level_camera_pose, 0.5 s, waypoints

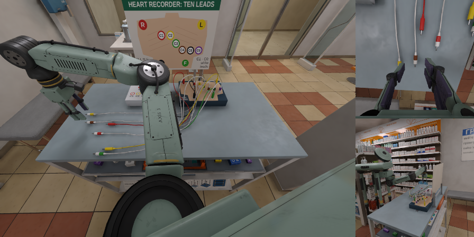R -426 382 361, 1 100 2, 7 1 -100, 48. Base. Camera 1343, 0 76 64, 100 0 0
R394595340501600502507501400048 B500500500

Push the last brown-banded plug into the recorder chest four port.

R393599340500600501506501400048
